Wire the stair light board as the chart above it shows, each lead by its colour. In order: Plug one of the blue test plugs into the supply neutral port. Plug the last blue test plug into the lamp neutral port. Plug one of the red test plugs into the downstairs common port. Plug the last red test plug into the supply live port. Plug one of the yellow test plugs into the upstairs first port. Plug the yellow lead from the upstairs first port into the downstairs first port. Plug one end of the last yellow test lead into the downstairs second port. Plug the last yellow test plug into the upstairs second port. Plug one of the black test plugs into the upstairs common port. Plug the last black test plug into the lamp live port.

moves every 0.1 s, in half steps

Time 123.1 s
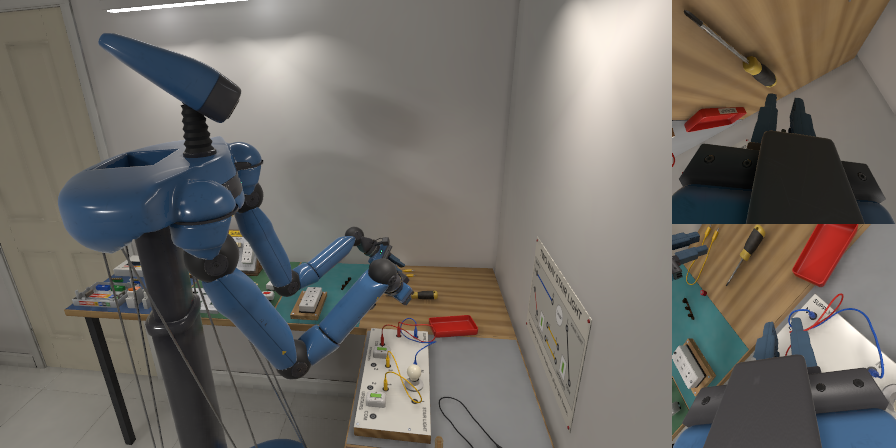C521 R543672533534573559567525430019e463673469 L555693620577564498546447571019e447677576

R507494525489504495500 L513508553476474501500
R507496525489504495500 L513506551477474499500
R507496525488504497500 L512504550477472499500
R507494525488502497500 L510506550477474499500
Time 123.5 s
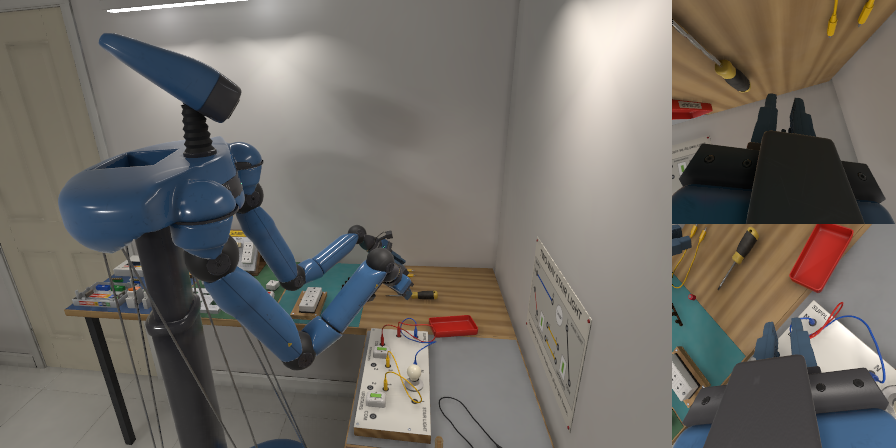C521 R545672539538577551566517426019e466670474 L558695632577564502529462588019e452674582

R508494523489502495500 L512506548477474499500
R506496522491504496500 L512506550475474498500
R505494524491504496500 L510506550475474498500
R505492524489504495500 L508508549477474499500
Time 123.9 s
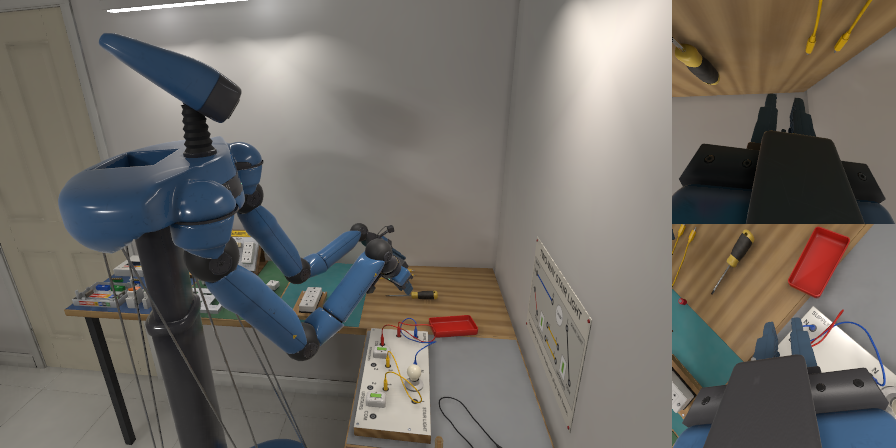C521 R547671544541580544564509424019e468668480 L560697643577563505510480598019e456671588

R503492523489502495500 L507510546477474499500
R502494520491502496500 L506514542477476499500
R504494517493502497500 L505522539479478498500
R502494512494502498500 L502530527486484498500
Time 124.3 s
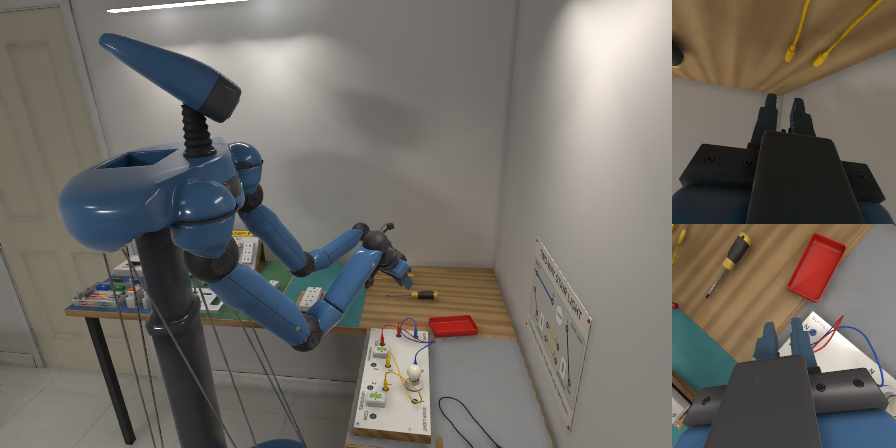C521 R548669549544582537563501422019e469665485 L562700653577564508492498600019e459667593

L500540511
L500532500
L499514497
hold
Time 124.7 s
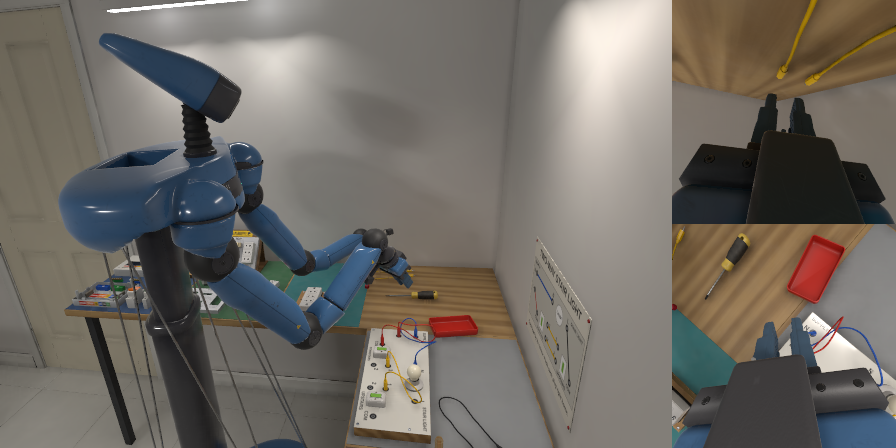C521 R548669549545582536563500422019e469664485 L562707654577564508489501599019e459667594

hold
hold
R499500502500500500540 L518514499500502500504
R499500502500500500540 L534528497
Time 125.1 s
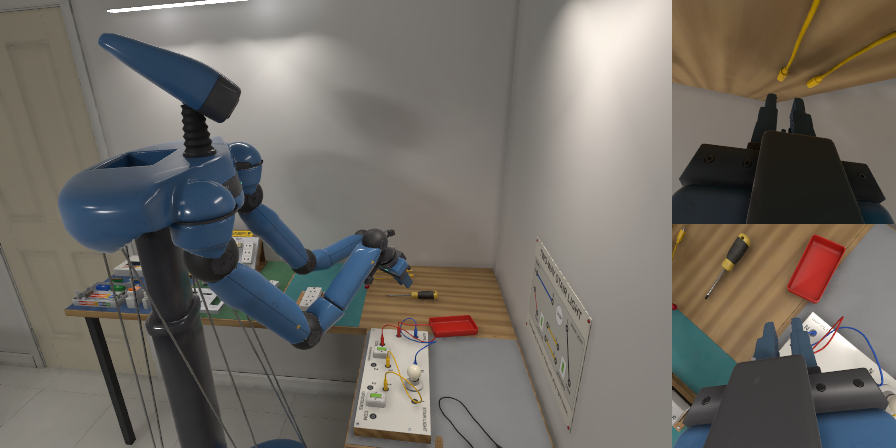C521 R547669549545582536563500422019e469664485 L565709654577564507490501599019e461666594

R500500500500500500540 L530532495502502501500
R501498498500500500540 L519532497
R500498500500500500540 L509528499
R498498499500500500540 L503520499
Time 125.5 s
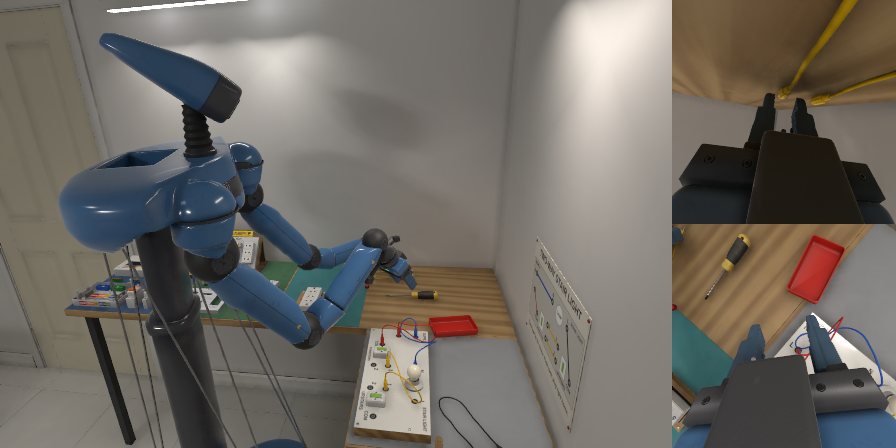C521 R548669549545582536563500422058e469664486 L568716654577564507490500600023e465663596

R498500499500500500537 L498516499
L500512500
R500500500 L500506500
L500502500
hold
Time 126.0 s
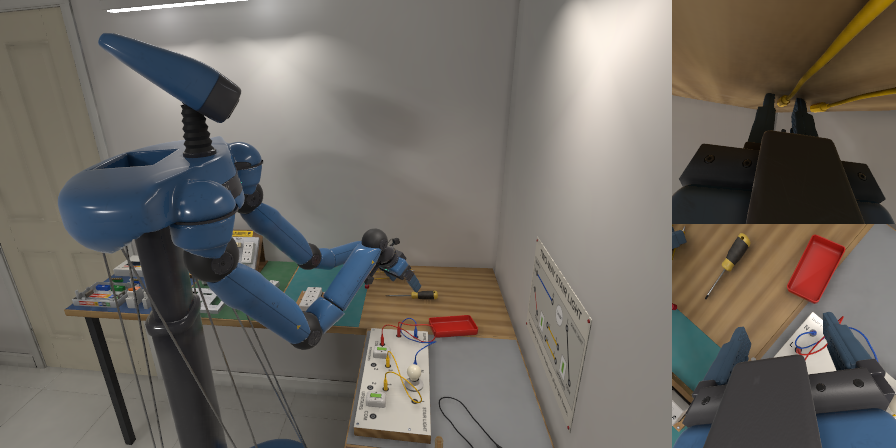C521 R548669549545582536563500422089e469664486 L568718653577564507490500600023e465663597

hold
hold
hold
L500502500500500500477
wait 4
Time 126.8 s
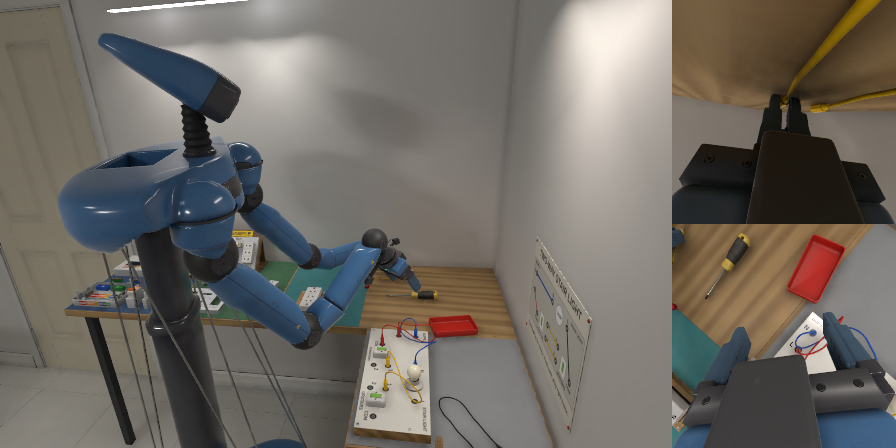C521 R548669549545582536562500422089e469664486 L568718653577564507491500600010e465663597

hold
L500486500
L502458501
R500494500 L504428502505502498500
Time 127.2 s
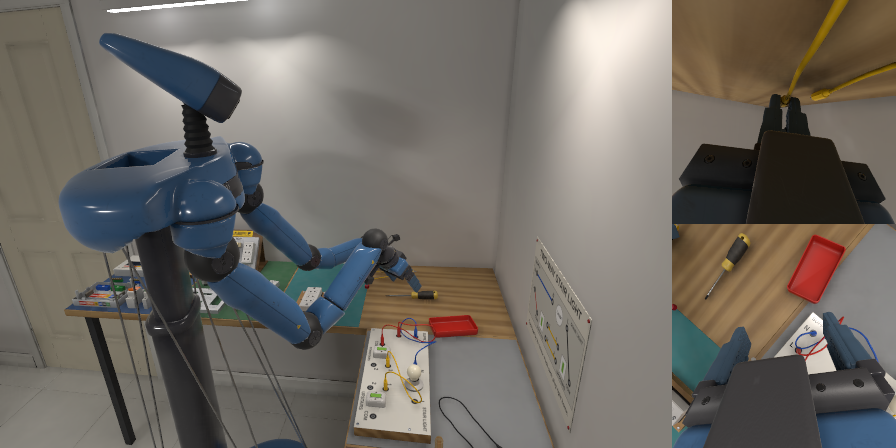C521 R548669549545582536563500422089e469664486 L569711654577563508491499600010e465663596

R500486500501500498500 L506408502514506493500
R498482499502500494500 L507394503520510489500
R498480499504500495500 L508390501523512486500
R500478500504500495500 L507390499528514486500
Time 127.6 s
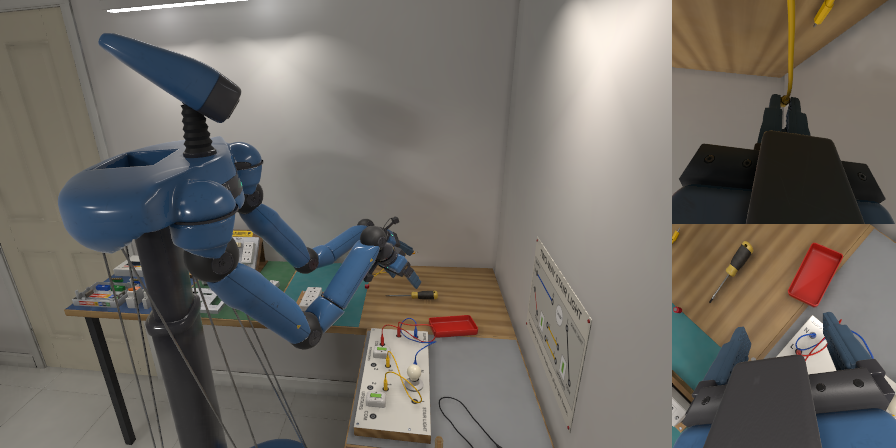C521 R548665549547580538562500422089e469664486 L570688654583555511497484599010e463665594

R502478501504500495500 L507390494530514486500
R500480500504500495500 L506390492530514486500
R499482497 L505390489530514484500
R499486497502500496500 L502390484530512484500
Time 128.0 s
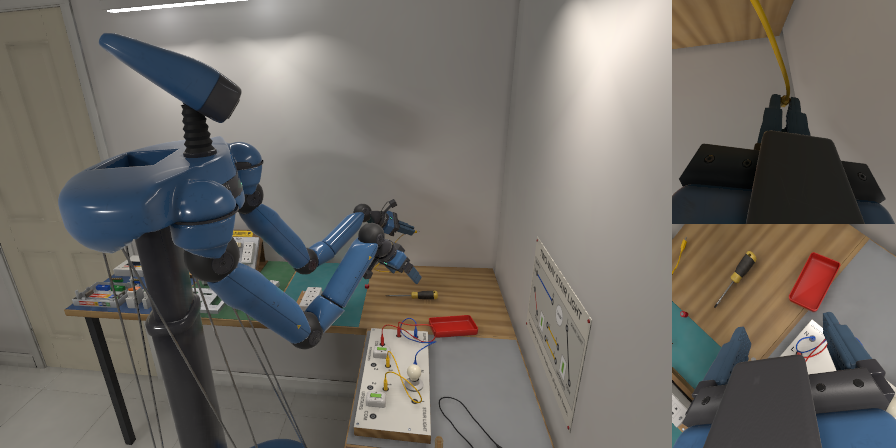C521 R548661549550577540562500422089e470664486 L571664652589543514504461592010e462666594

R500488500 L502390479531512487500
R500492500503500499500 L501392477531512487500
R500494500 L501392472531514487500
L499394467531514487500
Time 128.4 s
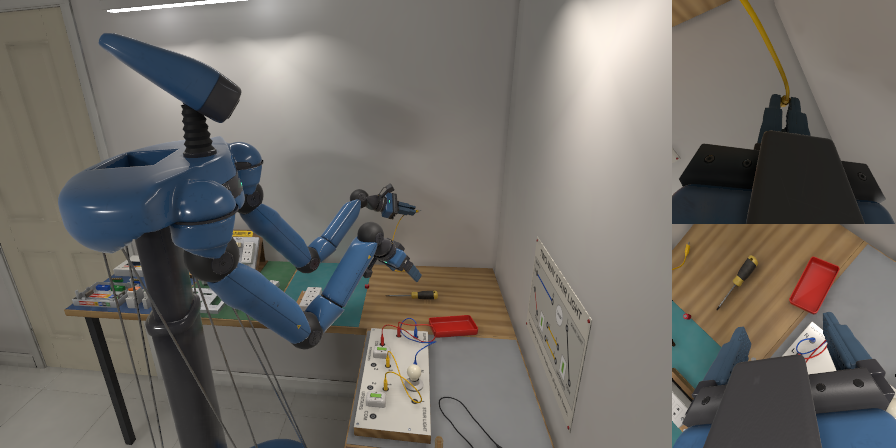C521 R548659549550576541562500422089e470664486 L571639646594530514508439579010e464665594

R500496500 L499396461531512487500
L500400454531512487500
R498498499501500498500 L499402450531514487500
R498500499 L498404443531514489500
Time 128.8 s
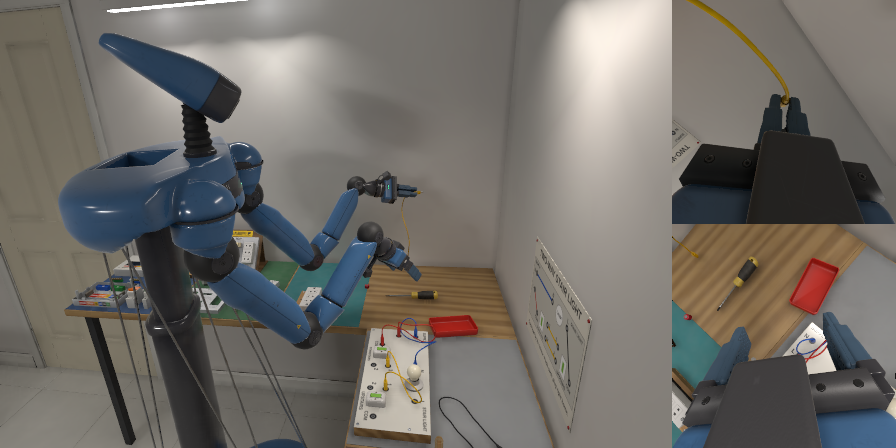C521 R548659549551576541562500422089e470664486 L571618636598518510508421561010e468663594

L498408436531514489500
R500500500 L497414429531516489500
L497420423529516488500
R500502500499500502500 L496424416527516487500
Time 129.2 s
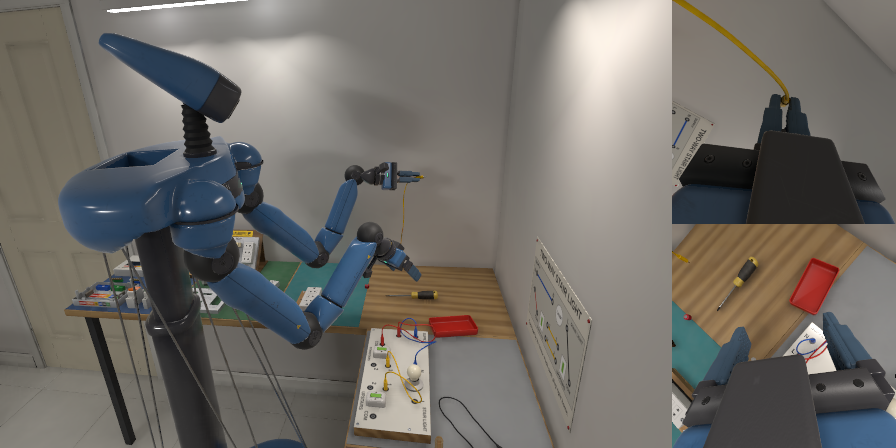C521 R548659549551576541562500422089e469664486 L570599619600508502507409540010e473660593

R500504500 L496432410527516487500
R500506500 L495440407528518490500
R498506499497500501500 L495446403526518489500
R500508500 L493456397524520490500
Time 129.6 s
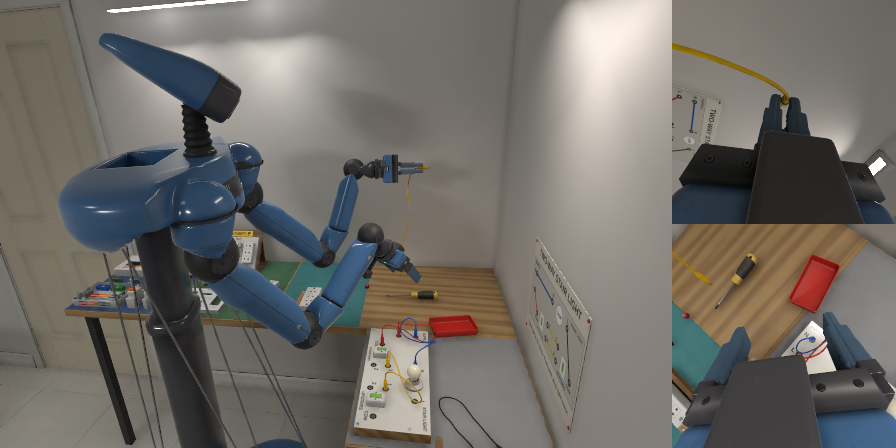C521 R548660549550577540562500422089e469664486 L569586598599501490503402520010e479657589

R500510500497500501500 L493466393523520492500
R500514500497500503500 L493474391521520491500
R500516500498500506500 L491480390520522493500
R498516499498500506500 L487486391518522494500
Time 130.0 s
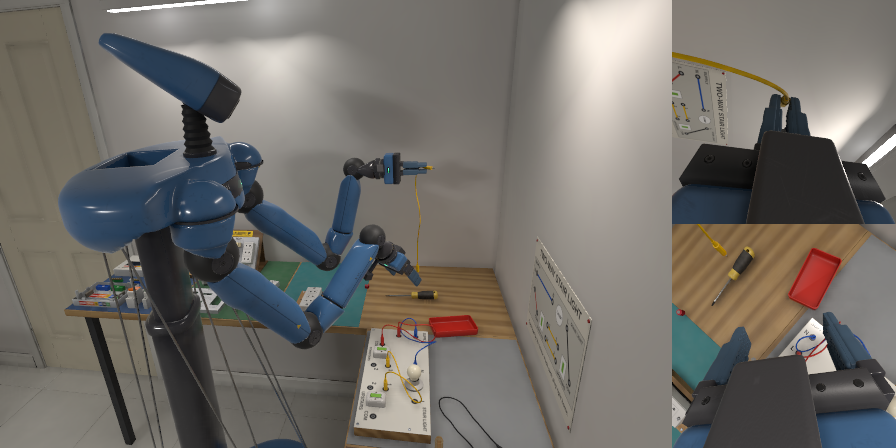C521 R548664549548579538562500422089e470664486 L568581574597498474499400504010e483657581

R498516499497500503500 L484490392518522494500
R498518499497500503500 L484494398516520494500
R500516500497500503500 L483498411513518495500
R500512500498500504500 L483500426510516498500
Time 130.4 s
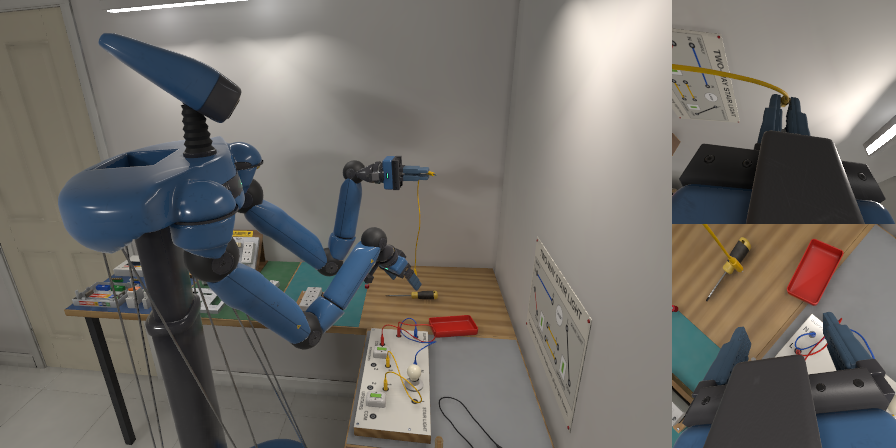C521 R548668549546581536562500422089e469664486 L564580552592498460495400493010e485657572

R500510500498500504500 L488500441509514499500
R500508500 L492500462505508498500
L495500485503504499500
R498500499
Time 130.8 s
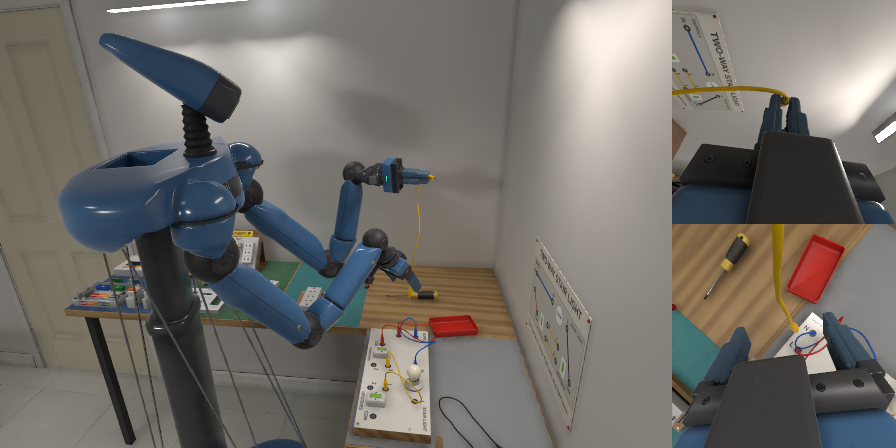C521 R548669549545582536562500422089e470664486 L563580545589499455493401490010e486657568

hold
hold
hold
hold
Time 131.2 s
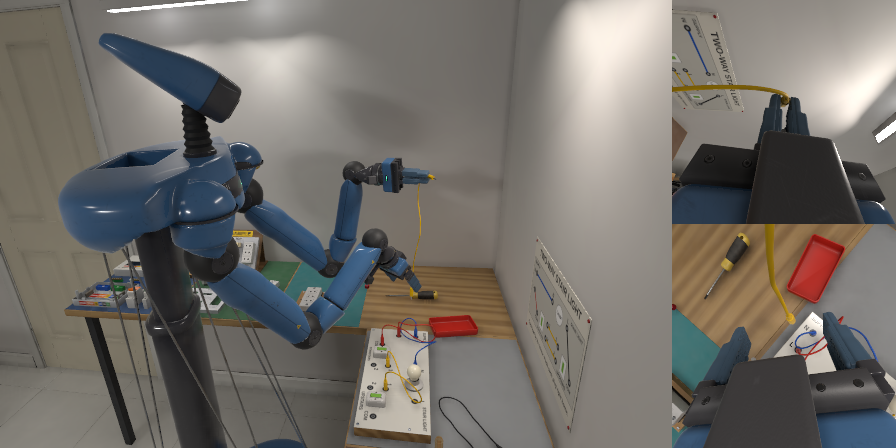C521 R548669549545582536562500422089e469664486 L563580546589499455494401490010e486657568

hold
hold
hold
hold
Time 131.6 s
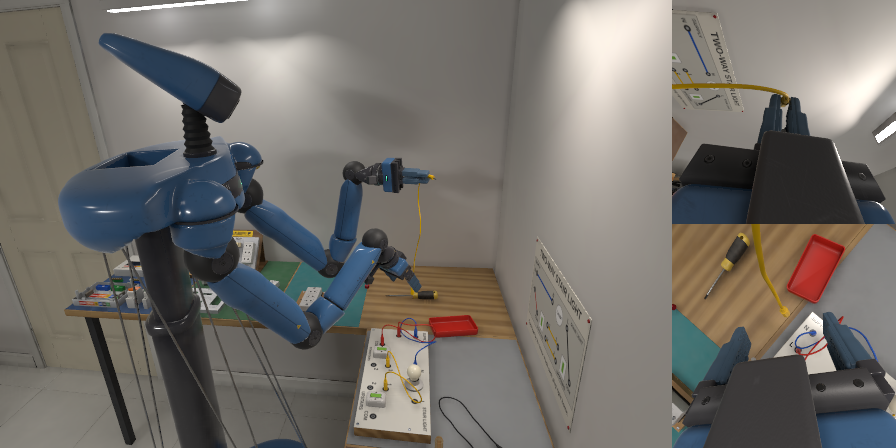C521 R548669549545582536562500422089e469664486 L563580546589499455494401490010e486657568

hold
hold
hold
hold
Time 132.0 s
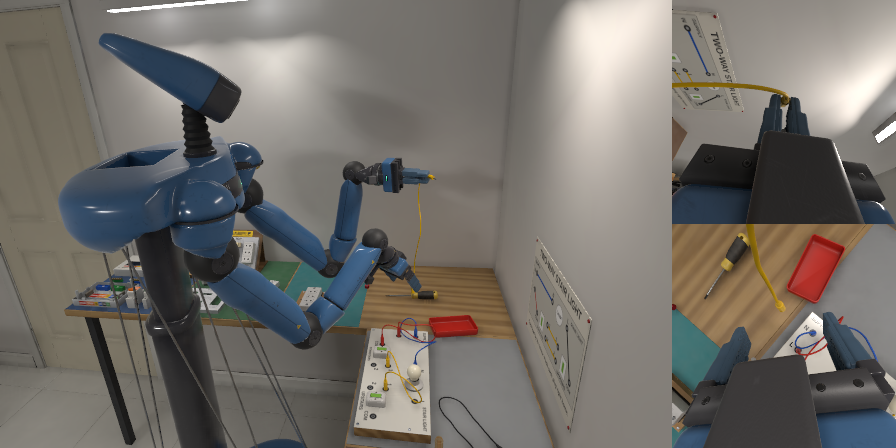C521 R548669549545582536562500422089e469664486 L563580546589499455494401490010e486657568

hold
hold
hold
hold
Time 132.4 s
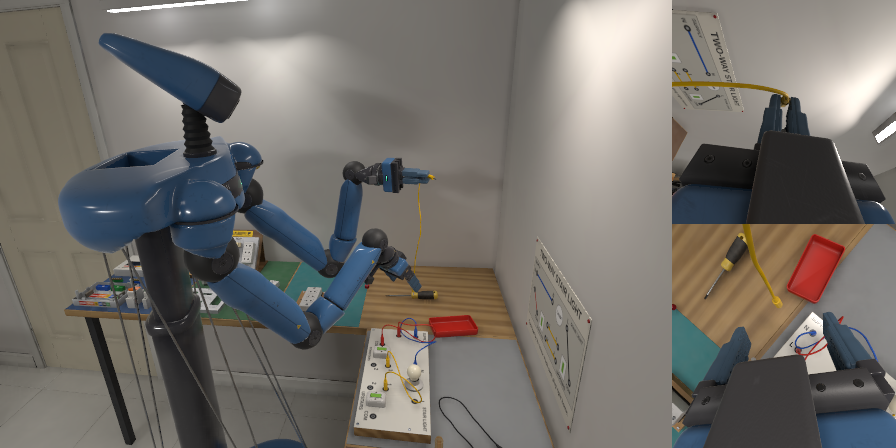C521 R548669549545582536562500422089e469664486 L563580546589499455494401490010e486657568

hold
hold
hold
hold
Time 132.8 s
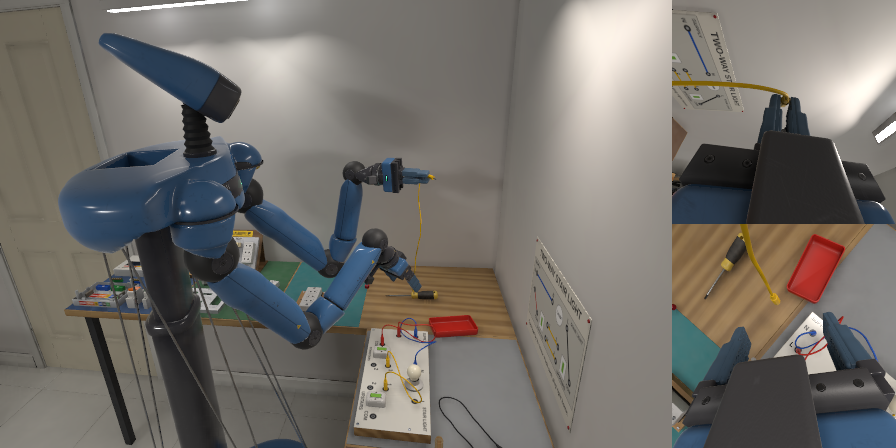C521 R548669549545582536562500422089e469664486 L563580546589499455494401490010e486657568

hold
hold
hold
hold
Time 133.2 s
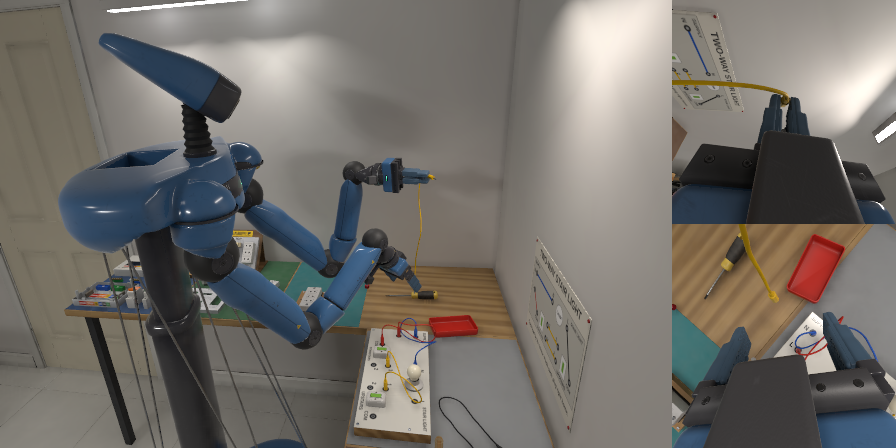C521 R548669549545582536562500422089e469664486 L563580546589499455494401490010e486657568

R506508516500502500460
R516518530500502500460
R523526538500500500460
R527530539499500502460
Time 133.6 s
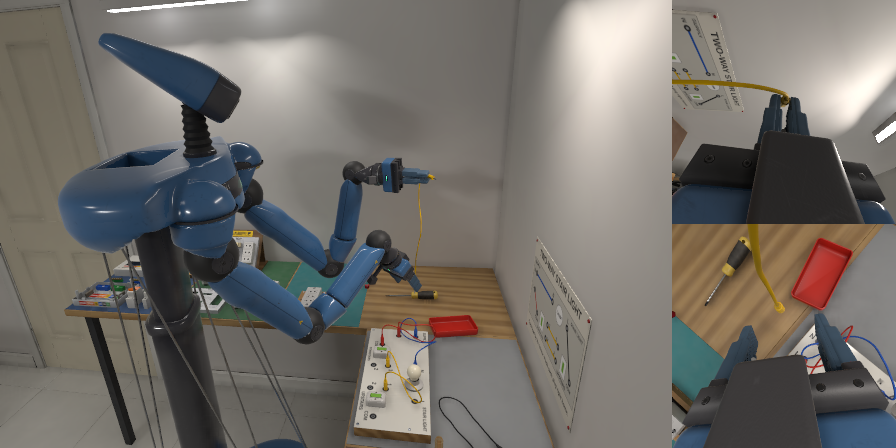C521 R552674556545582535562500421063e471662488 L563580546589499455494401490010e486657568

R527526533500500500472
R524520525500500500500
R514510514
hold
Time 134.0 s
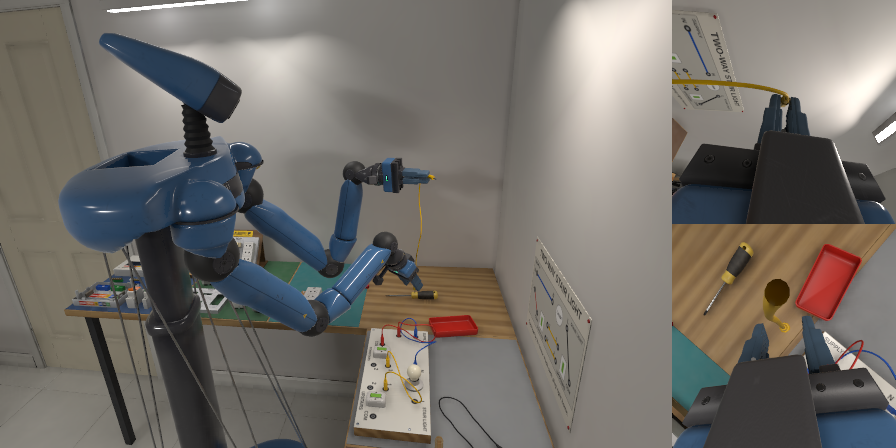C521 R556677561544583535562500421042e474659491 L563580546589499455494401490010e486657568

hold
hold
hold
hold
hold
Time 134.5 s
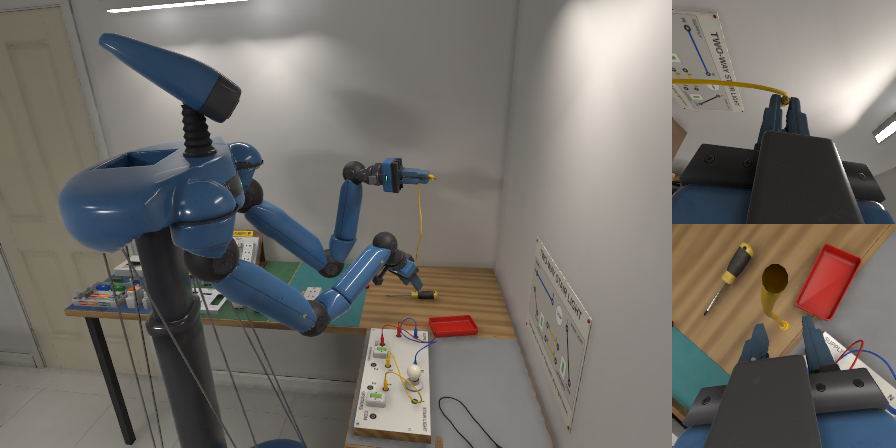C521 R556677561544583535562500421042e474659491 L563580546589499455494401490010e486657568

hold
hold
R501502503500500500460
R504504506500500500460
R505502504500500500460
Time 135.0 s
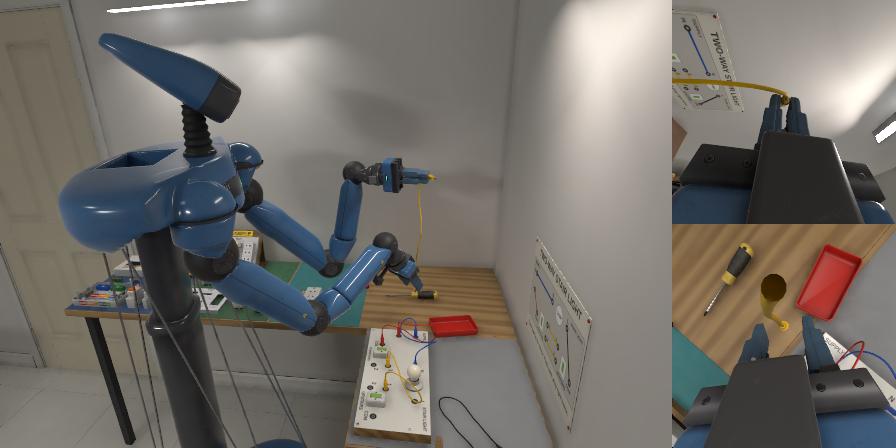C521 R556678561544583535562500421042e474658492 L563580546589499455494401490010e486657568

hold
R500500500500500500473
hold
hold
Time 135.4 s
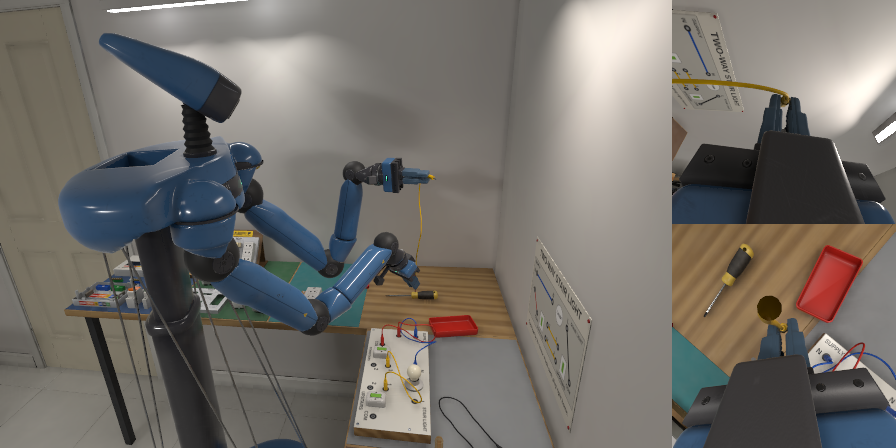C521 R557678561544583535562500421010e474658492 L563580546589499455494401490010e486657568

hold
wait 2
R496496483 L490526494508502501500
R491490464500502500500 L480554485519504501500
R487488449 L472572478525506502500
